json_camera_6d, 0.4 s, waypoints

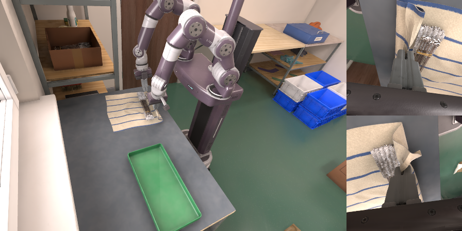R -168 -161 1183, 6 85 53, 93 -24 27, 2. L -97 -49 1079, -17 45 88, -93 23 -29, 2. Base. Camera 778, 15 -72 -67
{"right": {"position": [-0.168, -0.161, 1.183], "rotation": [-0.357, -0.477, 0.803, 0.932, -0.235, 0.275], "gripper": 0.002}, "left": {"position": [-0.097, -0.049, 1.079], "rotation": [0.330, 0.863, -0.382, -0.930, 0.226, -0.292], "gripper": 0.002}, "base": [0.000, 0.000, 0.000]}

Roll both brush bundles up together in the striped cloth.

{"right": {"position": [-0.205, -0.142, 1.180], "rotation": [-0.366, -0.590, 0.720, 0.931, -0.218, 0.294], "gripper": 0.004}, "left": {"position": [-0.155, -0.034, 1.064], "rotation": [0.336, 0.829, -0.448, -0.924, 0.198, -0.326], "gripper": 0.005}, "base": [0.000, 0.000, 0.000]}
